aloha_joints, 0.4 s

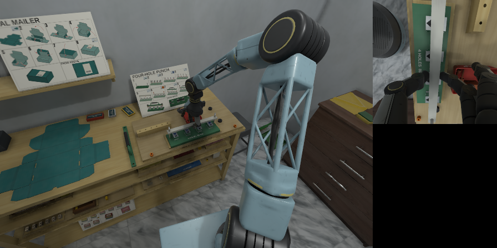R joints 34 40 40 107 -36 44 17, 707 -41 909, 4 1 -100, 99 15 4, 21, tips 0 -24 175, 30 95 177, 0 20 178, -30 94 176. Torso joints 482. Camera 18 183 1636, 68 -18 -71, -25 -97 0
[0.600, 0.706, 0.706, 1.868, -0.630, 0.762, 0.295, 0.14, 0.000, -0.024, 0.175, 0.030, 0.095, 0.177, 0.000, 0.020, 0.178, -0.030, 0.094, 0.176, 0.482]

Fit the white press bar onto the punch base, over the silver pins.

[0.606, 0.696, 0.714, 1.866, -0.619, 0.773, 0.286, 0.21, 0.000, -0.031, 0.175, 0.030, 0.108, 0.170, 0.000, 0.027, 0.178, -0.030, 0.107, 0.169, 0.482]
